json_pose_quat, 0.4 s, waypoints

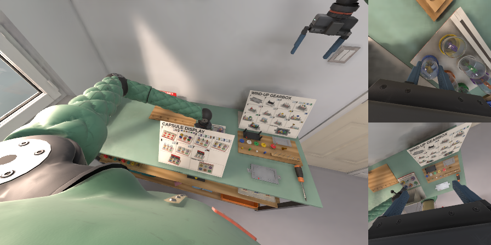R 849 -255 595, 0 0 -100, 0 -100 0, 110. L 642 100 54, 1 0 -100, 63 -77 0, 38. Base. Head 22 52. Camera 134 27 839, 57 23 -79, 37 -93 0
{"right": {"position": [0.849, -0.255, 0.595], "rotation": [0.000, 1.000, 0.000, 0.000], "gripper": 0.110}, "left": {"position": [0.642, 0.100, 0.054], "rotation": [0.000, -0.941, -0.337, -0.003], "gripper": 0.038}, "base": [0.000, 0.000, 0.000], "head": [0.384, 0.906]}

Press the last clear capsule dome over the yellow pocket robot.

{"right": {"position": [0.851, -0.254, 0.593]}, "left": {"position": [0.642, 0.100, 0.040], "rotation": [-0.002, -0.940, -0.340, 0.000], "gripper": 0.028}, "base": [0.000, 0.000, -0.001], "head": [0.383, 0.903]}
